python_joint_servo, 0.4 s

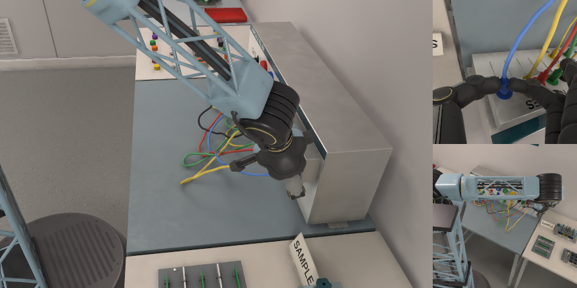R joints 91 81 43 83 -22 30 -128, 523 -598 1002, 49 21 -84, 26 89 37, 9, tips 0 -18 157, 30 95 176, 0 14 161, -30 94 176. Torso joints 859. Camera 36 -1026 1566, 44 65 -62, 84 -54 3
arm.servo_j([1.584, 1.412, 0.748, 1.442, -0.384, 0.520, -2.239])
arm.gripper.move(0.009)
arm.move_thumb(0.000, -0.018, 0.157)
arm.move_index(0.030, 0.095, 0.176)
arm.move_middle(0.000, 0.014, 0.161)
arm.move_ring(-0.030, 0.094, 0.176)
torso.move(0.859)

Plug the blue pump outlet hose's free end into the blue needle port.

arm.servo_j([1.564, 1.406, 0.738, 1.434, -0.372, 0.509, -2.203])
arm.gripper.move(0.000)
arm.move_thumb(0.000, 0.005, 0.143)
arm.move_index(0.030, 0.094, 0.176)
arm.move_middle(0.000, -0.023, 0.131)
arm.move_ring(-0.030, 0.122, 0.159)
